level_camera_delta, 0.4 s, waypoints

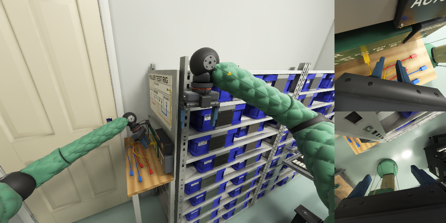R 114 187 377, 0 100 0, 99 0 16, 110. L -133 464 622, 49 87 -8, -16 0 -99, 32. Camera 1455, 0 34 94, 100 0 0

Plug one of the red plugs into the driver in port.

R500500500 L515499444500550500500
